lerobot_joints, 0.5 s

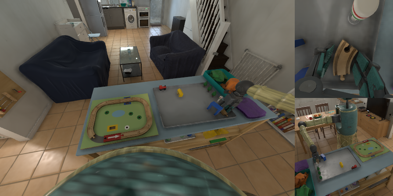R joints 105 78 61 104 -90 -75 -154, 646 -555 26, 1 1 -100, 0 -100 -1, 56. Torso joints 573. Base. Camera 130 6 661, 68 6 -74, 9 -100 0
{"j1.pos": 105.1, "j2.pos": 77.9, "j3.pos": 60.8, "j4.pos": 104.3, "j5.pos": -90.4, "j6.pos": -74.8, "j7.pos": -154.1, "grip.pos": 50, "t1.pos": 573.0, "forward.pos": 0.0, "left.pos": 0.0, "turn_left.pos": 0.0}

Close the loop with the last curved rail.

{"j1.pos": 105.1, "j2.pos": 77.8, "j3.pos": 60.7, "j4.pos": 104.3, "j5.pos": -90.7, "j6.pos": -74.9, "j7.pos": -153.9, "grip.pos": 30, "t1.pos": 573.0, "forward.pos": 0.1, "left.pos": 0.0, "turn_left.pos": 0.0}
